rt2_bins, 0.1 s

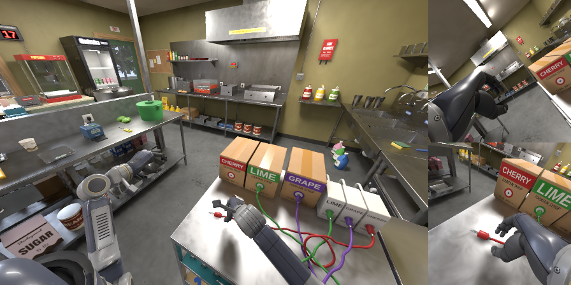R 507 109 57, 3 34 -94, 100 6 5, 29, tips 15 25 124, 24 69 126, 6 69 126, -10 40 66, -21 39 59. L 505 409 257, 70 -11 -70, -70 10 -71, 29, tips 15 -25 125, 24 -69 126, 7 -69 125, -10 -40 66, -22 -39 59. Base. Camera 119 32 638, 82 29 -49, 33 -94 0

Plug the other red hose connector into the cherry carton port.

0 129 132 126 128 128 128 178 128 128 128 128 128 128 128 128 128 128 128 128 128 128 128 128 128 128 128 128 128 177 128 128 128 128 128 128 128 128 128 128 128 128 128 128 128 128 128 128
